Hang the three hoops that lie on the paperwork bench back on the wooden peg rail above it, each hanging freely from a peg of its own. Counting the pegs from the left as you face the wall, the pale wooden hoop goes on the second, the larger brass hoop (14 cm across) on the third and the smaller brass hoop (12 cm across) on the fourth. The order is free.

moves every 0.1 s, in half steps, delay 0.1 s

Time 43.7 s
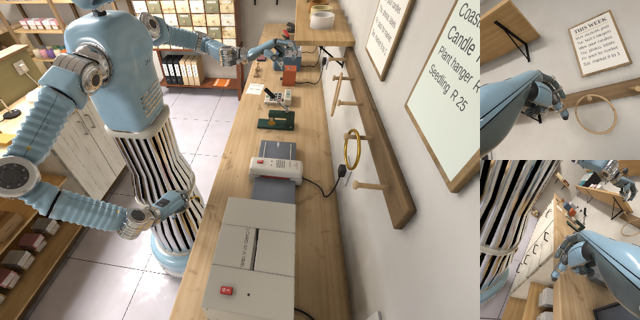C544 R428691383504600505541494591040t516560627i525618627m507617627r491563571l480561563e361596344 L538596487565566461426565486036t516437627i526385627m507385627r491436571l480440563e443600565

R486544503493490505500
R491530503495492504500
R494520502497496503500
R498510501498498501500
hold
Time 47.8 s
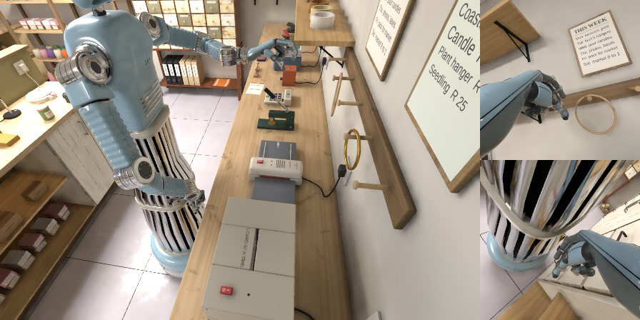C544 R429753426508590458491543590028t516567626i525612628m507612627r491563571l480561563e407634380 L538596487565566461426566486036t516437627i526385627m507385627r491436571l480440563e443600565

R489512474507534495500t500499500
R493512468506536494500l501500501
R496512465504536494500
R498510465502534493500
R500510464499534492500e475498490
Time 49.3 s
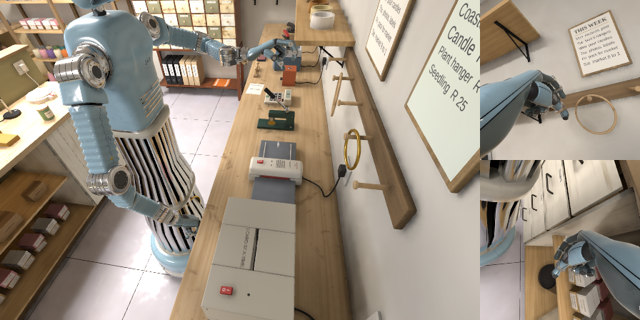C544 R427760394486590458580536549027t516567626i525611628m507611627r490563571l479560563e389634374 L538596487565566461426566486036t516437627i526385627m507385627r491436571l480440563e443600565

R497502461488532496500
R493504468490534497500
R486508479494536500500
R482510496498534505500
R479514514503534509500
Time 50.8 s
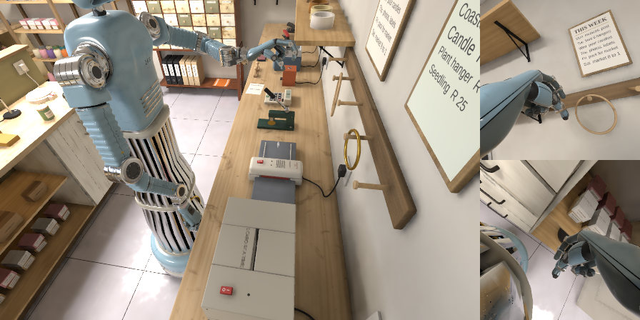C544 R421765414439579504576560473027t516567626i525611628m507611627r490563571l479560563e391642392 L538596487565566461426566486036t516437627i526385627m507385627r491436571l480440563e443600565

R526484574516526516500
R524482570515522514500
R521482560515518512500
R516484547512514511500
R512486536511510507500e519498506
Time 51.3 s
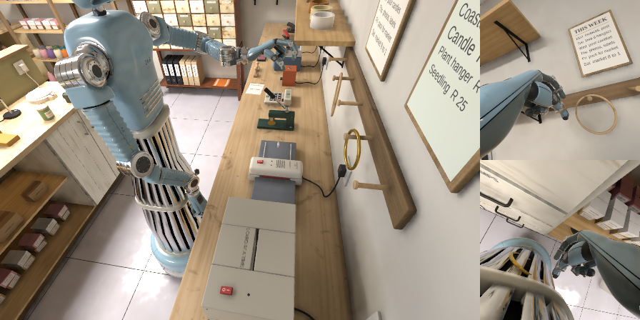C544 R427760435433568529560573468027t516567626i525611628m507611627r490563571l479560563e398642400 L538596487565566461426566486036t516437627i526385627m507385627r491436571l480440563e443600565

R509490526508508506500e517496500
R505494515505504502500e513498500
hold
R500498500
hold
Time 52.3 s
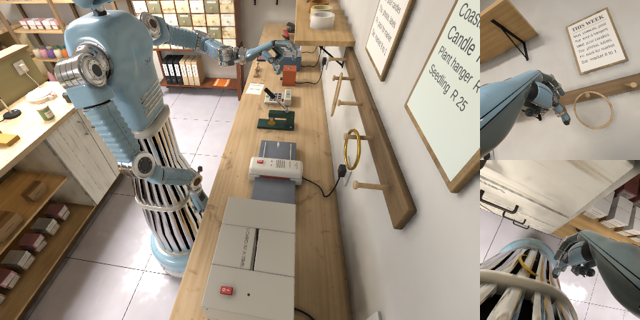C544 R428756436432565534557576470027t516567626i525611628m507611627r490563571l479560563e401641397 L535599486561570462422562489066t516451628i526369628m507369628r491436571l480440563e442599565

R485470433499490498500 L447536482513508525500t500504500e501468515
R485466427501490497500 L440542479516508528500
R484458425501488497500 L437542477517508530500
R483452426499488498500 L437544477516510533500
R482444430499488498500 L437548477516510533500
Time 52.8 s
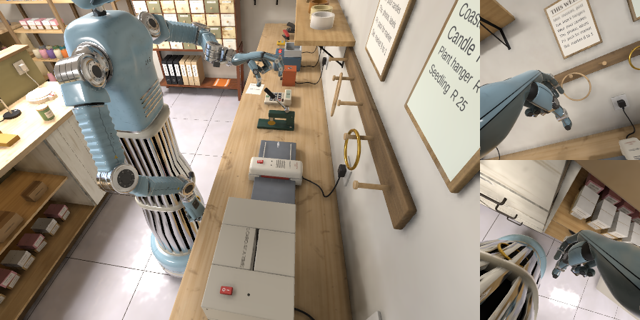C544 R424747416431567527563574476027t516567626i525611628m507611627r490563571l479560563e394635377 L518610481538587469409541502076t516457628i526365627m507365627r491436571l480440563e443592568

R481436434499486498500 L437546477518510532500
R481428439499486498500e480438424 L435550478518510532500e521488488
R480422443501486496500e481432426 L438552479517510530500e513516483
R482422447501488496500 L440552479517512530500e477612457
R481424452499488498500 L439554483515512531500e443674427
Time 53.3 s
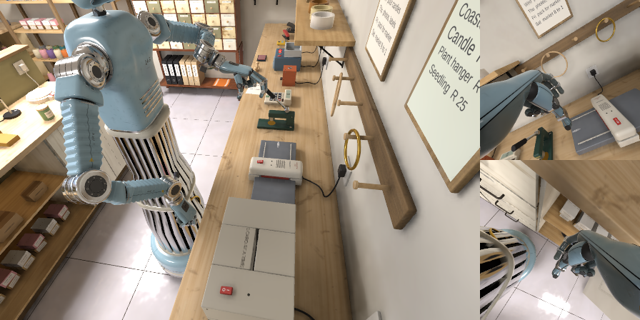C544 R419727399431571517569571483027t516567626i525611628m507611627r490563571l479560563e386620356 L499625475509598482402511515076t516457628i526365627m507365627r491436571l480440563e447592566

R481426452499488498500 L438558488514510529500e441644423
R483430451499488498500 L436564486516510528500e471574447
R485438457499488498500 L436568486518512528500e492530471
R488446464501490497500 L437570488517512530500
R488454472501492497500 L437570488517512530500
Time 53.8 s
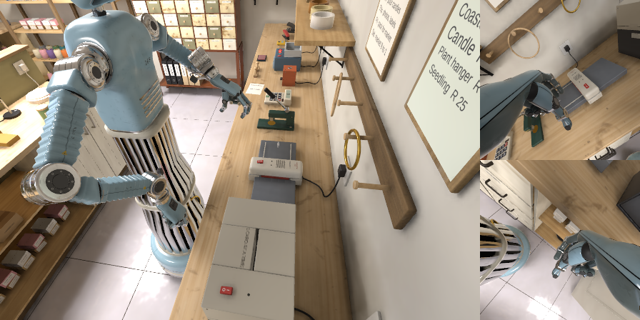C544 R414709386433573509573568490027t516567626i525611628m507611627r490563571l479560563e381600343 L480643472479598498405481526076t516457628i526365627m507365627r491436571l480440563e436621551

R490464478500494500500 L437572488516514528500
R494476483 L437574490514514527500
R498486488500498500500 L437574490514514527500
R498492494 L437574490509518525500
L439574489500524519500
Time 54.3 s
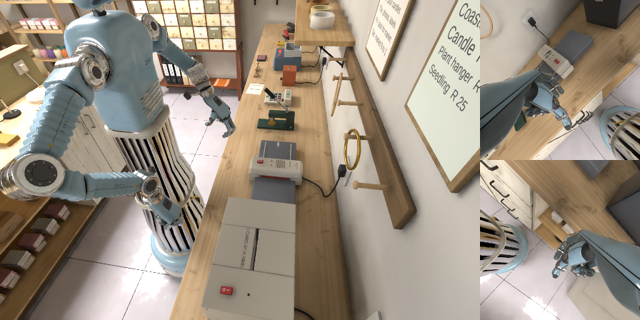C544 R413701381433574506574567493027t516567626i525611628m507611627r490563571l479560563e378590339 L461663470455588516418453533076t516457628i526365627m507365627r491436571l480440563e434626546

L442572493493528515500
L447568493486530509500
L455560492480528505500
L464552494478528503500
L468546494477528502500
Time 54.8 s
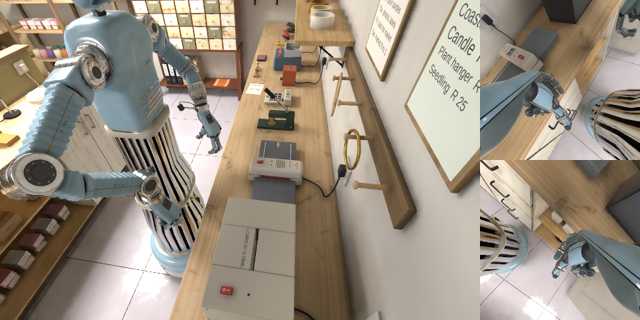C544 R412701381433574506574567493027t516567626i525611628m507611627r490563571l479560563e378589338 L446681467451585520436449558076t516457628i526365627m507365627r491436571l480440563e423627552

L471544495476526498500
L473540497473526497500
L475538496472526499500
L480536496474524498500
L480536496473524497500
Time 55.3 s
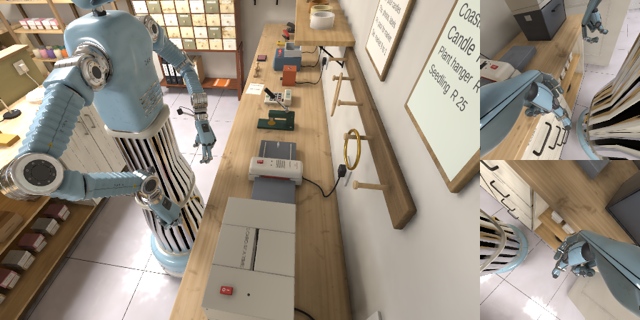C544 R412701381433574506574567493027t516567626i525611628m507611627r490563571l479560563e378589338 L438694466455588513456465583076t516457628i526365627m507365627r491437571l480440563e418623560

L477536495473524497500
L478536497474524498500
L480536496474524498500
L485536499476522498500
L492530501482516498500
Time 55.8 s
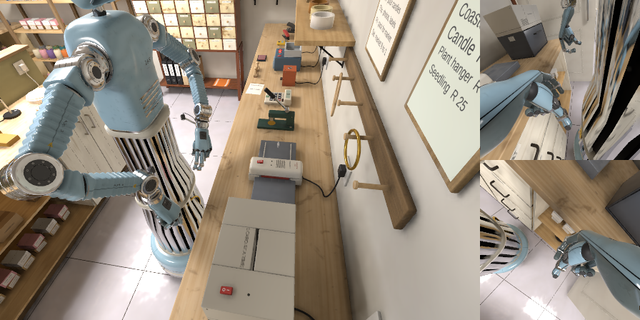C544 R412701381433574506574567493027t516567626i525611628m507611627r490563571l479560563e378589338 L431704464458591501477488597076t516457628i526365627m507365627r491437571l480440563e426619560

L494520500489510498500
L493510498493506498500
hold
hold
hold
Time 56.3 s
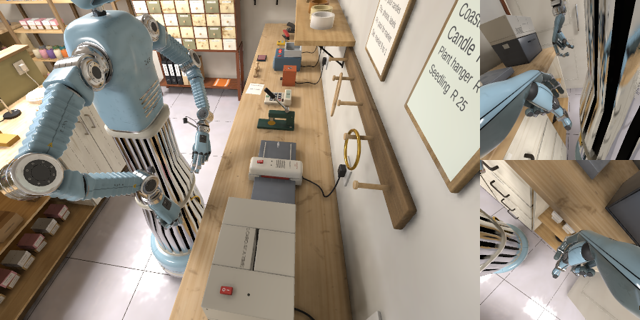C544 R412701381433574506574567493027t516567626i525611628m507611627r490563571l479560563e378590338 L430708463459591497484496599076t516457628i526365627m507365627r491437571l480440563e427621558

hold
L500500500
R500508500e494512502 L500508500e485514499
R500520500e489526504 L500518500e477530500
R498528501e488536502 L498528501e479540501
R498538501e490544501 L500538500e483548500
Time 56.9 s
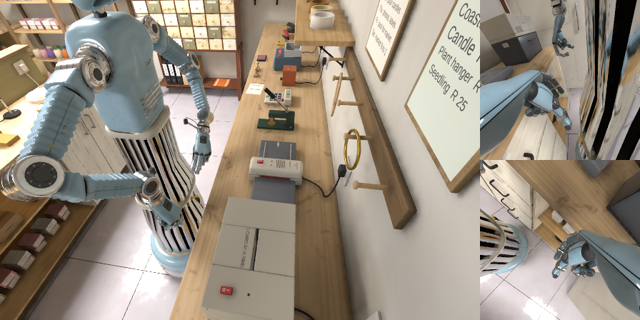C544 R413703381433574506574567493027t516567626i525611628m507611627r490563571l479560563e377592339 L430710463459591497484496599076t516457628i526365627m507365627r491437571l480440563e424624558

R500546500e491552503 L500548500e482554496
R500554500e489558506 L501554502e482556491
R500548500e493552505 L500548500e487550494
R500540500e494544502 L500542500e493546498
R500538500e494542502 L500540500e494544500
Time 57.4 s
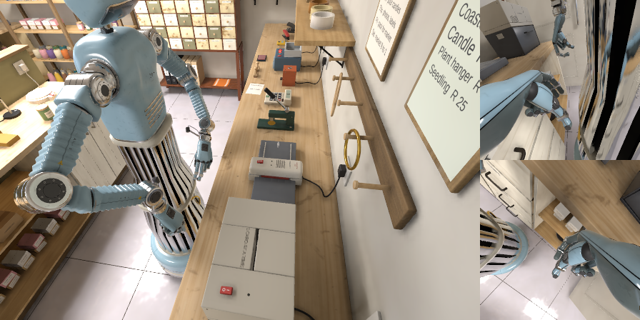C544 R412716381433574507573568493027t516567626i525611628m507611627r490563571l479560563e374606340 L430723463459591497484496599076t516457628i526365627m507365627r491437571l480440563e419638557

R498542501e494544502 L498540501e493544498
R498538501e496542501 L500538500e496542499
R500538500e496542501 L500538500e496542499
R502538499e496542501 L500538500e496542499
R500538500e496542501 L500538500e496542499
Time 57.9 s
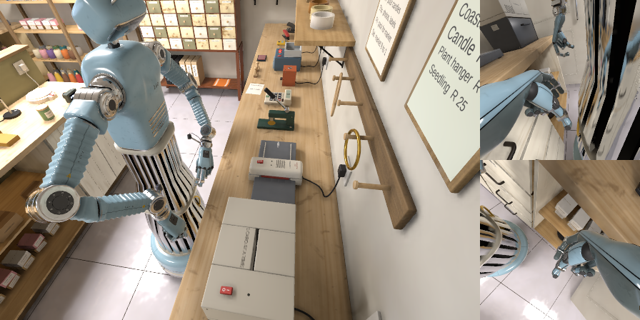C544 R412727381433574506574567493027t516567626i525611628m507611627r490563571l479560563e373618340 L430734463459591497484496599076t516457628i526365627m507365627r491437571l480440563e418650557

R498540501e496542501 L500540500e496542499
R500540500e498542501 L500540500e497542499
R500538500e498542501 L498538501e497542499
R501538502e496542501 L498538501e496542499
R499538503e496544501 L501540502e496542499
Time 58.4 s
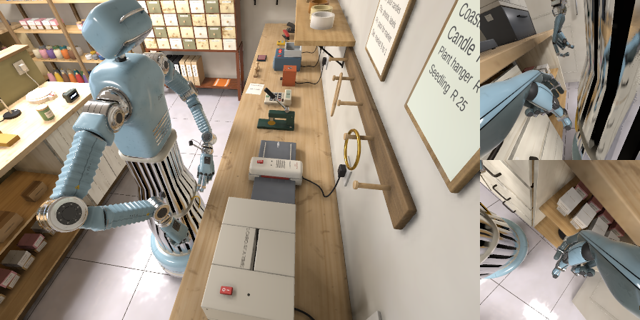C544 R412738381433574506574567493027t516567626i525611628m507611627r490563571l479560563e372630341 L430745463459591497484496599076t516457628i526365627m507365627r491437571l480440563e417662556

R500538500e496542501 L500538500e497542499
R502540499e494542502 L500538500e497542499
R500536500e494540502 L500534500e496540499
R500526500e494532500 L500526500e497536503
R500514500e494522500 L503516501e498526505
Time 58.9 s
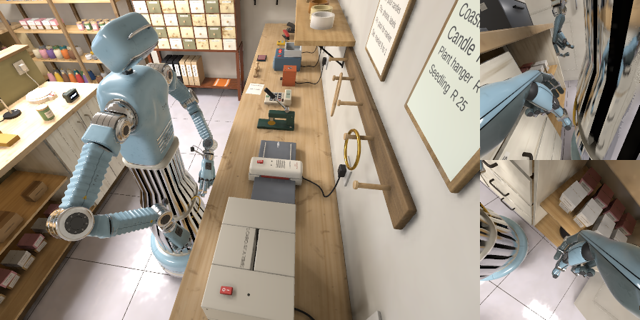C544 R412749381433574507574567493027t516567626i525611628m507611627r490563571l479560563e371642341 L430756463459591497484496599076t516457628i526365627m507365627r491437571l480440563e415674556

Re494512500 Le496512501
hold
hold
hold
hold
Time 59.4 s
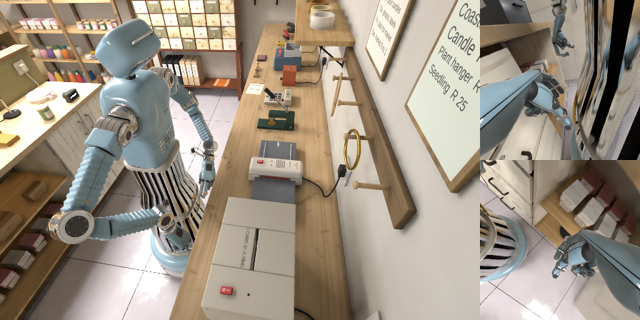C544 R412751381433574506574567493027t516567626i525611628m507611627r490563571l479560563e370644341 L430758463460591497484496599076t516457628i526365627m507365627r491437571l480440563e415677557

L498512501499500504500
L494526502498500507500
L494538502497500510500
L492546503496500514500
L493548505496500514500
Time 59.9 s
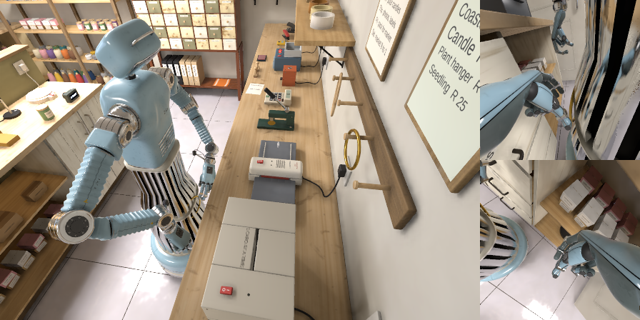C544 R412751381433574506574567493027t516567626i525611628m507611627r490563571l479560563e370644341 L429764464454588495484497599076t516457628i526365627m507365627r491437571l480440563e414679554

L492546503498500513500
L492542503500498511500
L492536503500498511500
L490530501498500511500
L492526501499500509500
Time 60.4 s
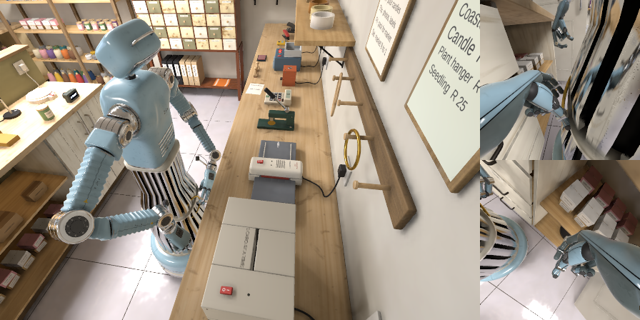C544 R412751381433574506574567493027t516567626i525611628m507611627r490563571l479560563e370644341 L426776464443582492484498599076t516457628i526365627m507365627r491437571l480440563e414686544

L494524500499500509500
L494522500498500507500
L494518500500500506500
L494514500499500504500
L497508499499500503500
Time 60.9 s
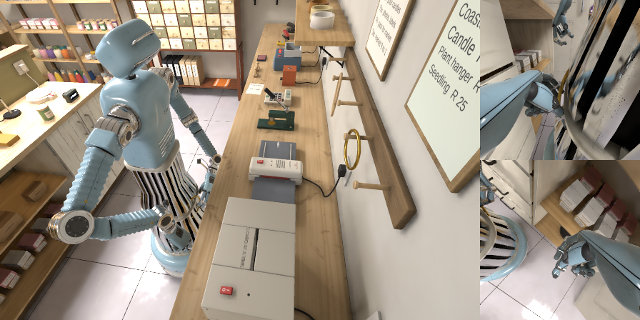C544 R412751381433574506574567493027t516567626i525611628m507611627r490563571l479560563e370644341 L424781464437577491484498599076t516457628i526365627m507365627r491437571l480440563e416689536

hold
hold
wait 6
Lt501495500i500506501m500506500
Lt500497501i502506501m501506500
Lt501490501i502506501m501506500
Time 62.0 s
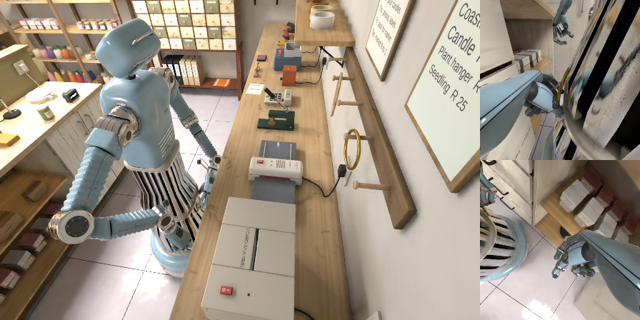C544 R412751381433574506574567493027t516567626i525611628m507611627r490563571l479560563e370644341 L424782464436576491484499599074t516456628i526366628m507366627r491437571l480440563e416690534

Lt501490501i501506501m501506500
Lt501490500i501506500m500506499
Lt501490500i501506500m500506499
Lt501490500i501506500m500506499
Lt501490500i500506500m500505500
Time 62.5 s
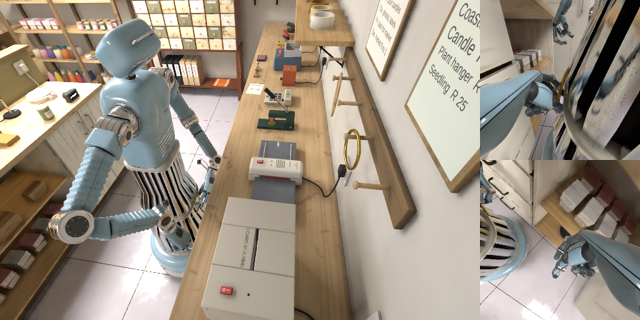C544 R412751381433574506574567493027t516567626i525611628m507611627r490563571l479560563e370644341 L424782464436576491484499599049t518442629i528377629m508377626r491437571l480440563e416690534

Lt501490499i500506500m500505500
Lt501491498i499506499m500504500
Lt501492499i499506499m500504500
Lt501496499i499506499m500504500
Lt501498500i499506499m500504500
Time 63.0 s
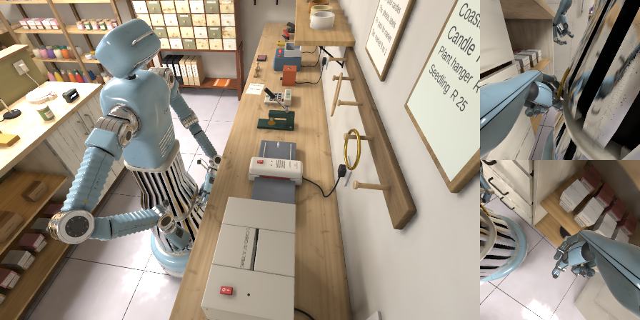C544 R412751381433574506574567493027t516567626i525611628m507611627r490563571l479560563e370644341 L424782464436576491484499599025t520427628i528387628m508384626r491437571l480440563e416690534

Lt501497499i499506499m499504500
Lt500499500i499506499m499504500
Lt500499500i499505499m500504500
Li499504499m500504500
Lt500499500i499504500m500504500
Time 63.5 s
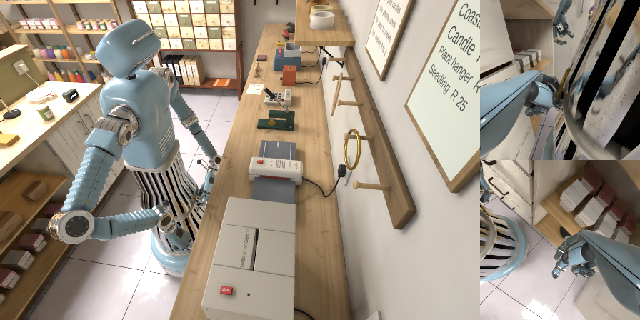C544 R412751381433574506574567493027t516567626i525611628m507611627r490563571l479560563e370644341 L424782464436576491484499599014t521424627i526396626m507391626r491437571l480440563e416690534

Lt500496499i499504500m500504500
Li499504500m500504500
Lt500498499i499504500m500504500
Li500504500m500496500
Lt500499500i499506498m500496500
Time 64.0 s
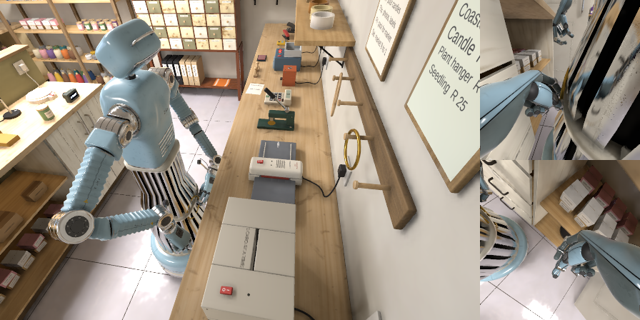C544 R412751381433574506574567493027t516567626i525611628m507611627r490563571l479560563e370644341 L424782464436576491484499599005t521420626i525402626m507396627r491437571l480440563e416690534

Lt501497499i499505498m500496500
Li499505498m500496500
Lt500501500i499505498m500497500
Lt500501500i499504498
Lt500498499
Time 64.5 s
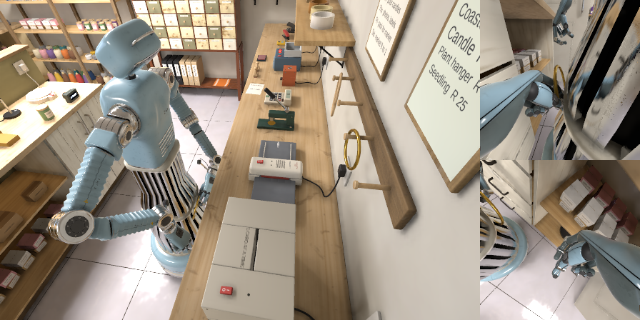C544 R412751381433574506574567493027t516567626i525611628m507611627r490563571l479560563e370644341 L424782464436576491484499599005t521420626i524407625m507390627r491437571l480440563e416690534

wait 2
Lt501496499
Li500503499
hold
Lt500498500
Lt500499500
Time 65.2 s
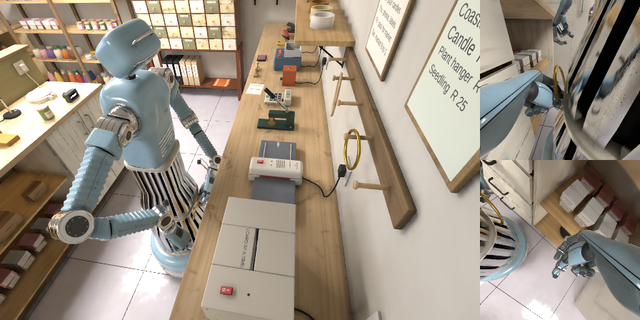C544 R412751381433574506574567493027t516567626i525611628m507611627r490563571l479560563e370644341 L424782464436576491484499599004t521419626i524408624m507390627r491437571l480440563e416690534

L500498500505496502500t500501500
L502494499512490504500
L502490499518486504500
L502488499521482505500t501497499
L503486497521480505500
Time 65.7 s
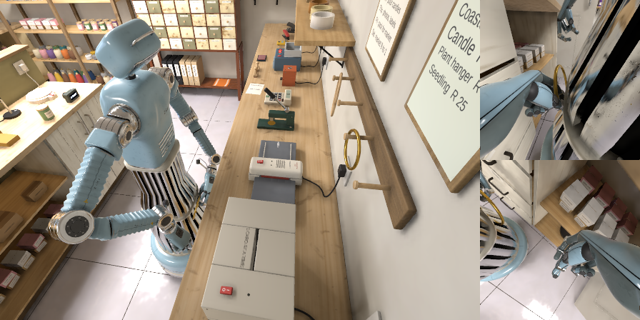C544 R412751381433574506574567493027t516567626i525611628m507611627r490563571l479560563e370644341 L424781464435575493478490597006t520422627i524409624m507390627r491437571l480440563e415688538

L503484497521480505500e512478536
L502484495522480507500t500496499
L502484493522480507500t500497499
L501482491522480507500t500498499
L501482491522480507500t500499500
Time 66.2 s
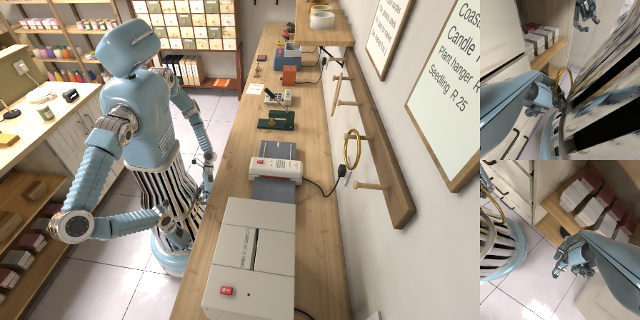C544 R412751381433574506574567493027t516567626i525611628m507611627r490563571l479560563e370644341 L424777463431573496461468586005t521420626i524408624m507390627r491437571l480440563e418683547

L500482489521480505500t500498499
L500484489521480505500
L502486487522480507500t500498500
L502488487523480507500t501497499
L502488487523482507500
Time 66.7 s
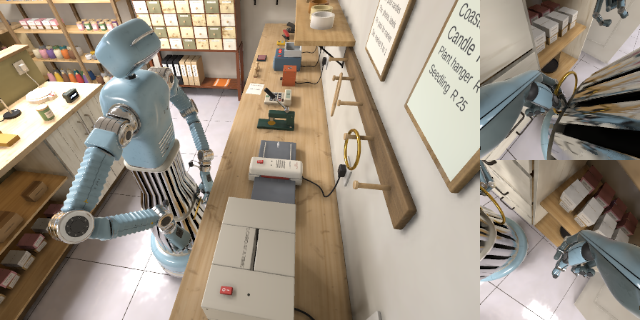C544 R412751381433574506574567493027t516567626i525611628m507611627r490563571l479560563e370644341 L424772460428569497449449569005t520421626i524408624m507390627r491437571l480440563e414684548

L499488485522482507500t500501500
L499488484522480507500t500500501
L500490483523480505500t500497499
L499492484523482505500t500497499
L499490484523482507500t500499500
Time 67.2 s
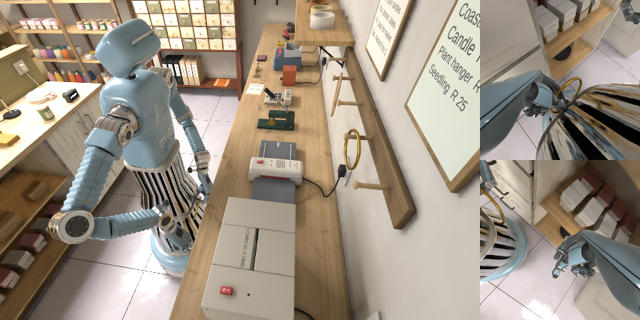C544 R412751381433574506574567493027t516567626i525611628m507611627r490563571l479560563e370644341 L424768456424565498441433545006t520421627i524409624m507390627r491437571l480440563e408688540

L501486485523484507500
L504480486522488503500i500503498
L506476494517496500500i499504498
L507472502513502500500i499505498
L508466504512506498500
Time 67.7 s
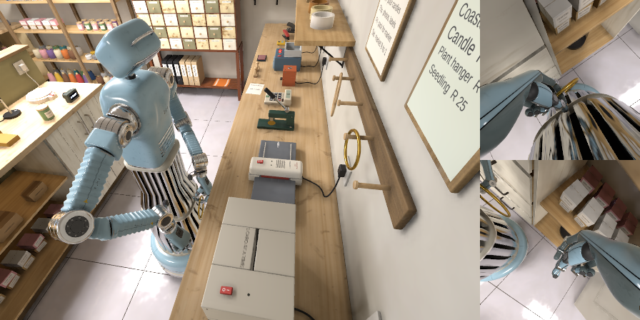C544 R412751381433574506574567493027t516567626i525611628m507611627r490563571l479560563e370644341 L425764452422562500439424522006t520422627i524409623m507390627r491437571l480440563e408692530

L508460504512506498500
L508454504510504499500
L508452504510502499500
L508452504510500499500
L507456502510500499500
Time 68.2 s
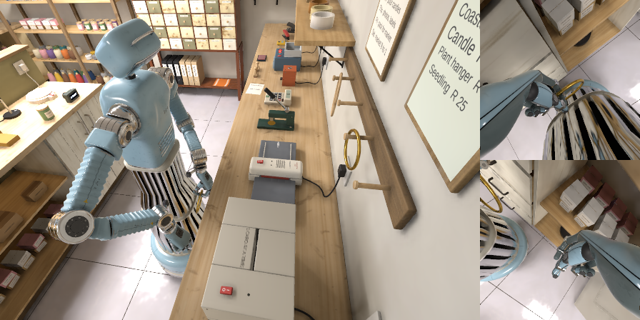C544 R412751381433574506574567493027t516567626i525611628m507611627r490563571l479560563e370644341 L427752454424564509438423516006t520422627i523411623m507390627r491437571l480440563e411692527

L505464502508502499500i500503499
L503474501506502500500
L501486502
hold
L500500500500500500500i499503499
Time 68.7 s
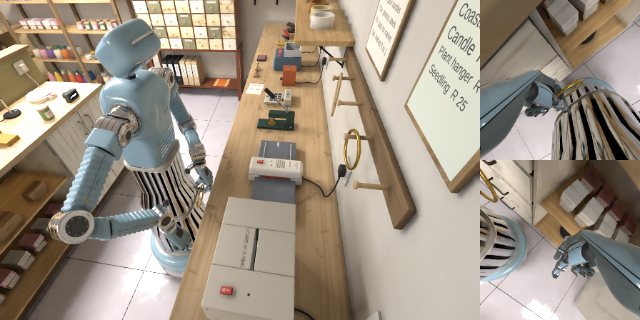C544 R412751381433574506574567493027t516567626i525611628m507611627r490563571l479560563e370644341 L429744455424564514437423511006t520422627i524411623m507390627r491437571l480440563e414693524

hold
hold
Li499503498
hold
hold
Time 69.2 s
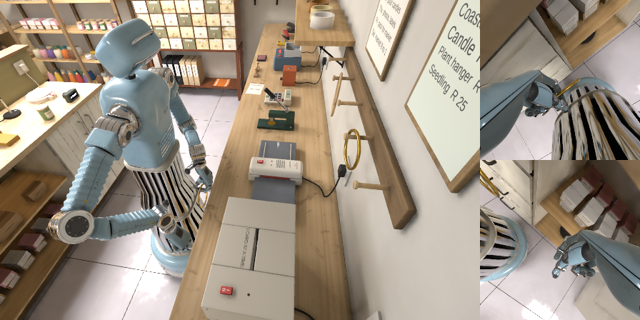C544 R412751381433574506574567493027t516567626i525611628m507611627r490563571l479560563e370644341 L429744455424564514437423511006t520422627i523410623m507390627r491437571l480440563e414693524

hold
hold
Li500503499
hold
hold
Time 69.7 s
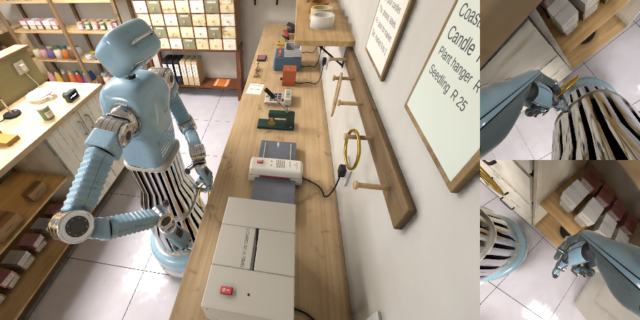C544 R412751381433574506574567493027t516567626i525611628m507611627r490563571l479560563e370644341 L429744455424564514437423511006t520422627i523410623m507390627r491437571l480440563e414693524

Li500503499
hold
Li499503499
hold
hold
